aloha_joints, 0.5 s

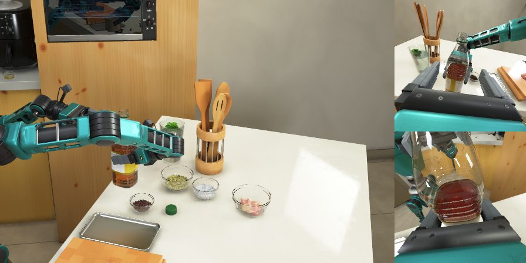R joints -61 123 21 70 7 92 -127, 425 -335 1013, -17 91 -38, 98 18 0, 77. L joints 51 -6 -61 103 -150 47 18, 394 -262 1113, 34 -93 -17, -94 -34 0, 94. Torso joints 206. Camera -664 -1375 1877, 73 50 -46, 58 -82 3
[0.892, -0.097, -1.056, 1.803, -2.613, 0.822, 0.315, 1.00, -1.068, 2.154, 0.364, 1.213, 0.121, 1.609, -2.211, 0.82, 0.206]

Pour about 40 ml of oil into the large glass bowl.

[0.892, -0.097, -1.056, 1.805, -2.614, 0.823, 0.316, 1.00, -0.786, 2.044, 0.247, 1.293, 0.110, 1.553, -2.058, 0.72, 0.206]
